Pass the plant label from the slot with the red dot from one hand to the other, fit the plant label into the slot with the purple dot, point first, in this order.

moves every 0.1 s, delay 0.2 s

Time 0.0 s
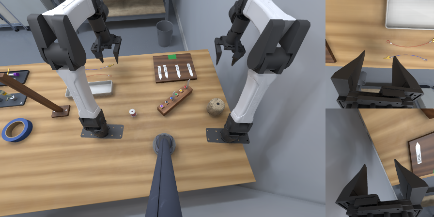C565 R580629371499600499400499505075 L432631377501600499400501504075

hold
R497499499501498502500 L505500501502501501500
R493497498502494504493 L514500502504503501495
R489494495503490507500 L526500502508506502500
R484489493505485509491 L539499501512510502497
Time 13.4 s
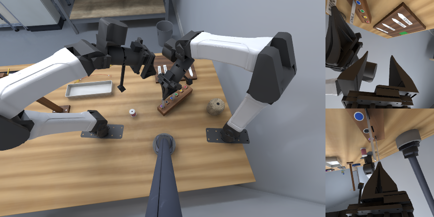C565 R498629318441560447569504428000 L490608347573552545446503584060

R500511497
R501513498501500500500
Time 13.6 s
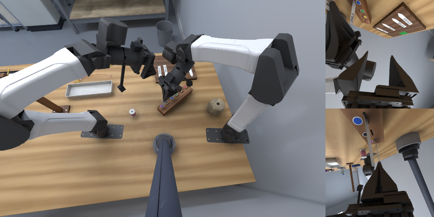C565 R498630317440561448569505428000 L490608347573552545446503584060

R501510498
hold
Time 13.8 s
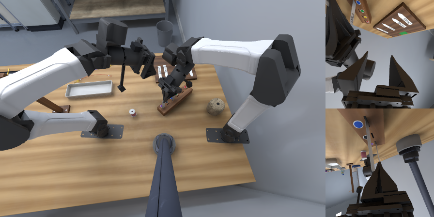C565 R498633317440561448569506428000 L490608347573552545446503584060

hold
hold
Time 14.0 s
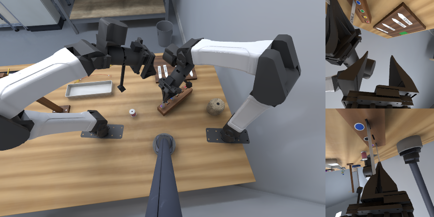C565 R497633318439561449569508428000 L490608347573552545446503584060

R503506496499500498520
hold
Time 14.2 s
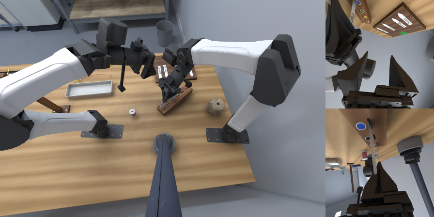C565 R497633318439561449569508428000 L490608347573552545446503584060

hold
hold
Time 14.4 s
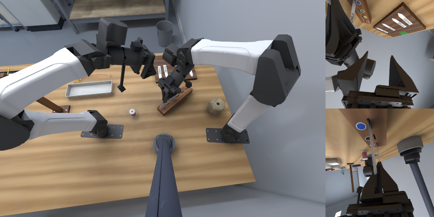C565 R497633318440561449569507428020 L490608347573552545446503584060

R502503498499499499506
R504494502500500500500
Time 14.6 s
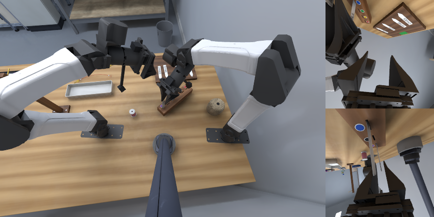C565 R498633318440561449569507428020 L490608347573552545446503584060

R507484507500500501512
R509475513
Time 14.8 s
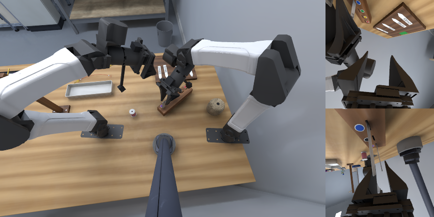C565 R498633318440561448569506428026 L490608347573552545446503584060

R511470520501500502512
R515468522501500501500
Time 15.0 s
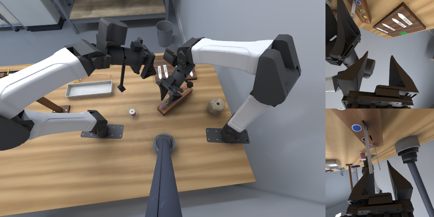C565 R500630319440561448569506428038 L490608347573552545446503584060

R518470522501500500507
R518473518
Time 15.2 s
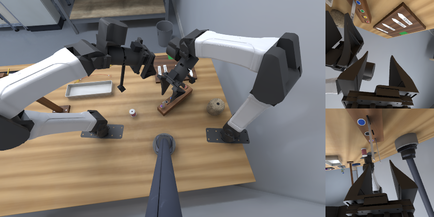C565 R503625322440561449569507428050 L490608347573552545446503584060

R516476515501501499503
R513482511
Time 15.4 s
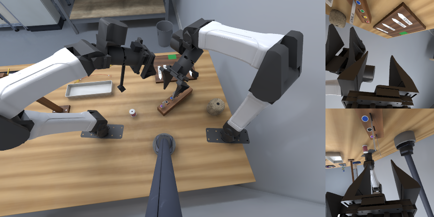C565 R506620325440561449569507428057 L490608347573552545446503584060

R509487508
hold
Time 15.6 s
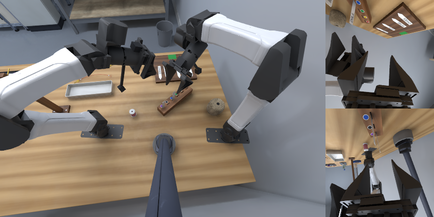C565 R508616327440562449569508428060 L490608347573552545446503584060

R503498504
hold
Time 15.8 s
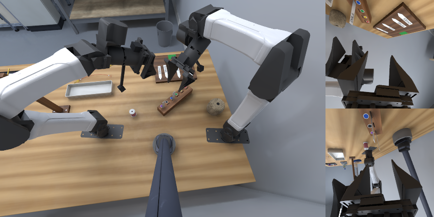C565 R509614327440562449568508427060 L490608347573552545446503584060

R501500504
hold
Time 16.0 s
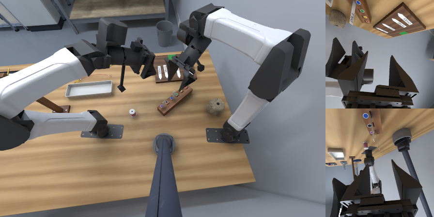C565 R509614327440562449568507428060 L490608347573552545446503584060

hold
hold
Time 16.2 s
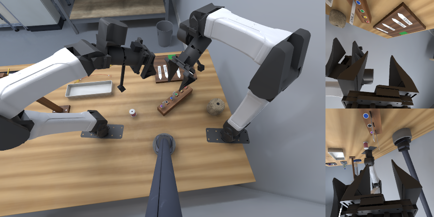C565 R509614328440562449568508428060 L490608347573552545446503584060

hold
hold
